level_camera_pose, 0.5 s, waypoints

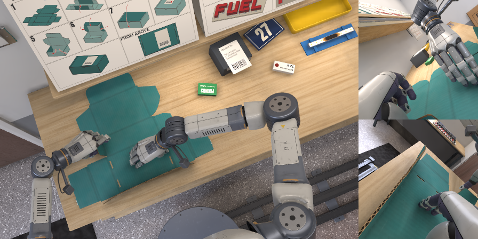R -117 1318 185, -3 100 0, -90 -3 -43, 96, tips 16 -14 122, 21 106 124, 4 110 125, -13 107 122, -28 104 102. L -283 1277 227, 40 87 29, -71 50 -50, 27, tips 21 -17 107, 17 -75 108, 6 -44 74, -10 -40 66, -22 -40 60. Base. Camera 1332, -1 97 24, 100 1 0
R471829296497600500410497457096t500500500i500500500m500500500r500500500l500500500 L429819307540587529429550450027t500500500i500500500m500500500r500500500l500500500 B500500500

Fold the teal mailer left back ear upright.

R472834296500600500410500456092t497506501m500488503 L437822309518598510413521456027t497500500l501501500
